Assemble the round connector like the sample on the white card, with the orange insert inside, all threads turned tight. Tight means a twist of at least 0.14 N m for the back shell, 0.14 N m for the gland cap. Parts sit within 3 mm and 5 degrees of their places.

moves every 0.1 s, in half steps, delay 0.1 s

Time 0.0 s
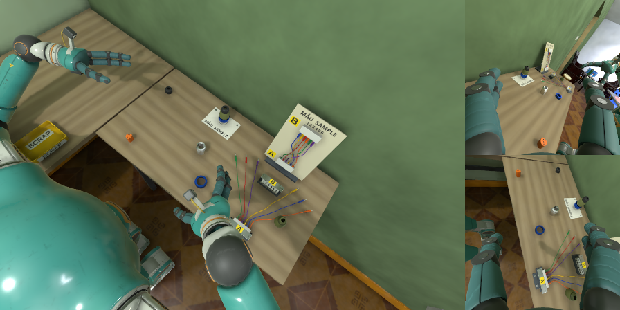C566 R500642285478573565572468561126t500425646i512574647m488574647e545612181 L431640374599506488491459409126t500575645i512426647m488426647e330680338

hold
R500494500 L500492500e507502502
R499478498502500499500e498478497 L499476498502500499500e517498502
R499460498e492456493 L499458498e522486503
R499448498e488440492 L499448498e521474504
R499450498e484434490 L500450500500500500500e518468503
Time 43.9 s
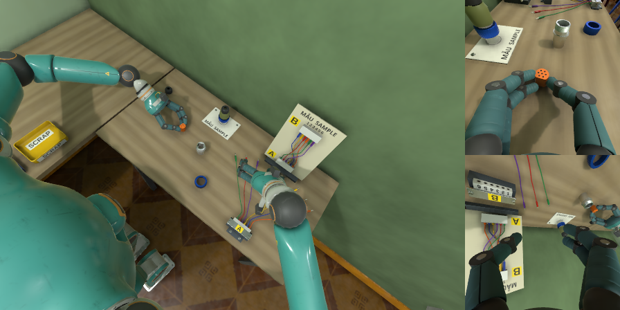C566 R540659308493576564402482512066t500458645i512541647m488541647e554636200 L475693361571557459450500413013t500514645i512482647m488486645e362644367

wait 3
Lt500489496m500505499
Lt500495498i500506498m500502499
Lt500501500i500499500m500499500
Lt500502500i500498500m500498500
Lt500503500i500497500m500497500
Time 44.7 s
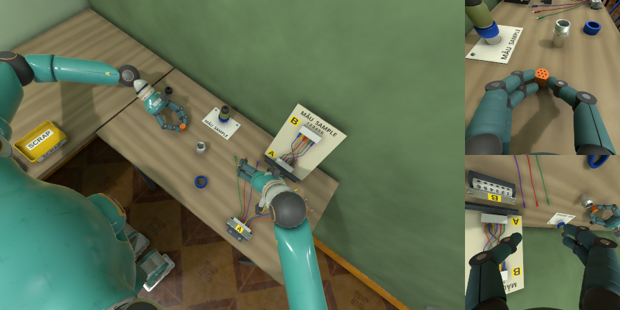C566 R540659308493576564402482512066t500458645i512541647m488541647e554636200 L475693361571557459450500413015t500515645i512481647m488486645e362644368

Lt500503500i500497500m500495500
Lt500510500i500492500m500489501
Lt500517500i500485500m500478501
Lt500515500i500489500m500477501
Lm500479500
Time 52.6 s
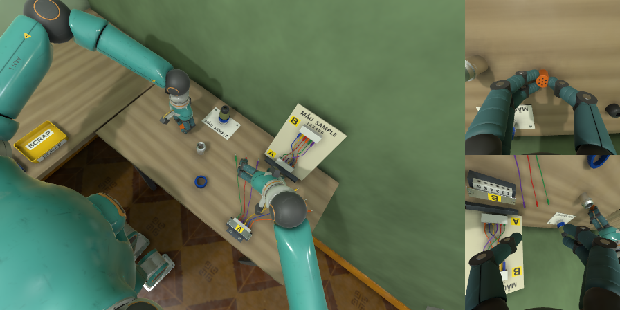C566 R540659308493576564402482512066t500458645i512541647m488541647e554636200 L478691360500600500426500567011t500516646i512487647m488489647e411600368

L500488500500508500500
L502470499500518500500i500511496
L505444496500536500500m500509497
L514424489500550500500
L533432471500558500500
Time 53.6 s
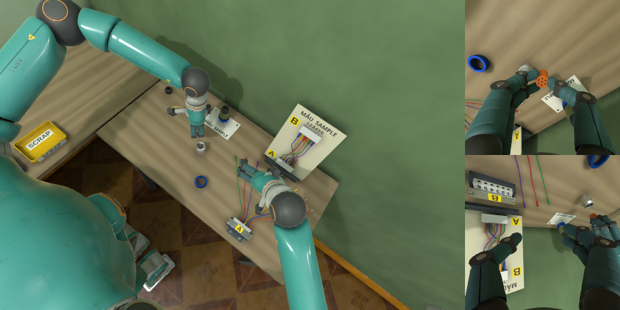C566 R540659308493576564402482512066t500458645i512541647m488541647e554636200 L494674345500600500491500600009t500515645i512487647m488489647e421596362

L538508464500532500500
L522504480500518500500
L511502491500510497500
hold
L500500500
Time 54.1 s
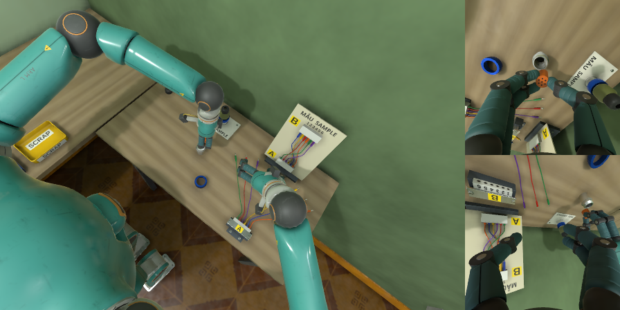C566 R540659308493576564402482512066t500458645i512541647m488541647e554636200 L501676338500600500514500599009t500515645i512487647m488489647e431599357

hold
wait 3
L497500500
L492502499498498497500
L489502499498496494500e482490509
L489504499498496494500
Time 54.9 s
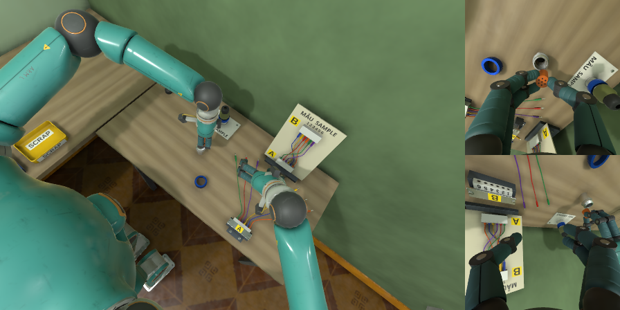C566 R540659308493576564402482512066t500458645i512541647m488541647e554636200 L500676338502600499513500599009t500515645i512487647m488489647e429599358

L489504499498496494500
L490504497498496494500
L489504499496496495500
L489504499496496495500
L492504499
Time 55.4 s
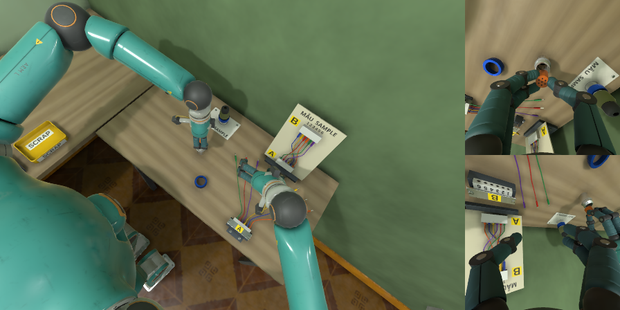C566 R540659308493576564402482512066t500458645i512541647m488541647e554636200 L497677338507600497509502600009t500515645i512487647m488489647e425597361

L492506499500498497500
L496508501
L500508500499500498500
L500504500
L497502500
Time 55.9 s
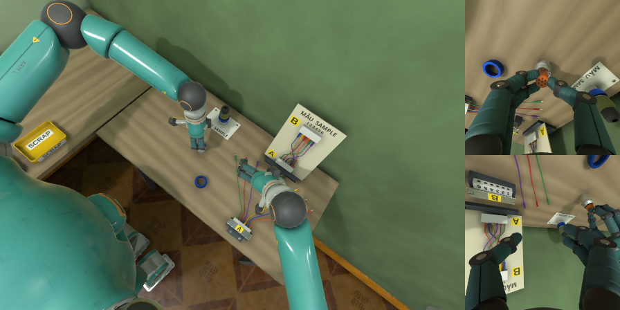C566 R540659308493576564402482512066t500458645i512541647m488541647e554636200 L496679337510599497508503600009t500515645i512487647m488489647e422598362

L496502501
L496502501
L498502501501500504500
L500502500502500509500
L504502499502500512500
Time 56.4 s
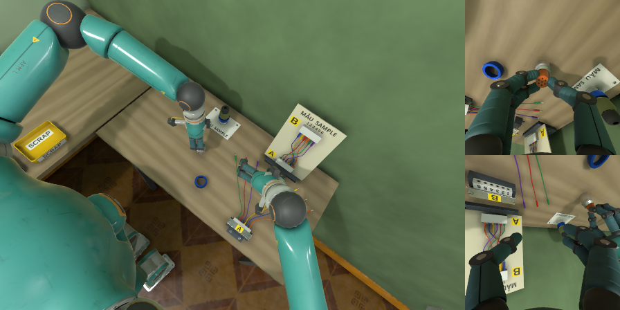C566 R540659308493576564402482512066t500458645i512541647m488541647e554636200 L495679338509600497508503600009t500515645i512487647m488489647e422598362

L506504498501500514500
L506506501503500513500
L504508499
L502510499
L500510500
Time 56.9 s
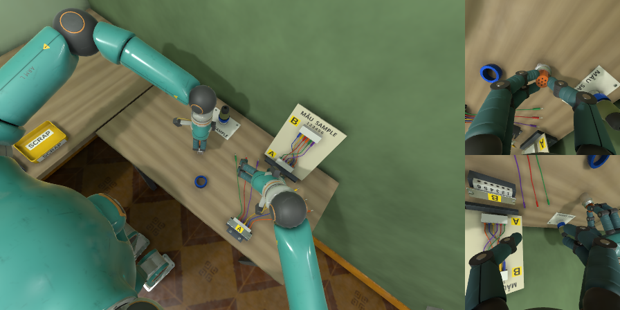C566 R540659308493576564402482512066t500458645i512541647m488541647e554636200 L496681337499600498507502600009t500515645i512487647m488489647e429599359

L500508500501500502500
hold
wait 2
Lt500490496i500509496m500507497
Lt500497499i500503499m500502499
Lt500501500i500499500m500499500
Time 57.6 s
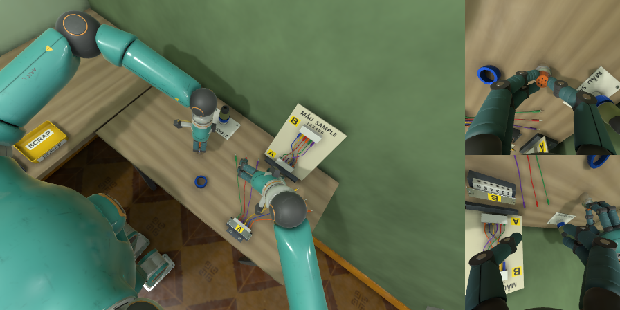C566 R540659308493576564402482512066t500458645i512541647m488541647e554636200 L496682337498600499507501600009t500515645i512487647m488489647e429600359

Lt500502500i500498500m500498500
Lt500503500i500497500m500497500
Lt500504500i500496500m500496500
Lt500512500i500488500m500486500
Lt500519500i500481500m500479500
